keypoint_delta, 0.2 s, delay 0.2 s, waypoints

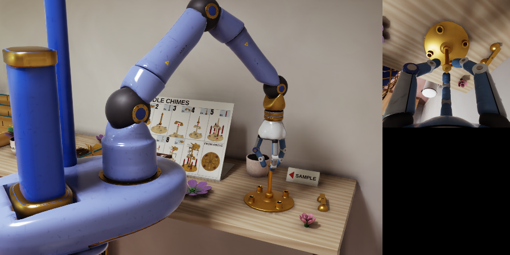R 260 467 1251, 0 100 -1, 88 0 -48, 27, tips 0 -22 147, 19 11 146, -19 11 147. Base. Camera 598, 0 27 96, 100 -1 0

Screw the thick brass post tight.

R501500500510500496491501506t500507500i495497500m505496500 B500500500
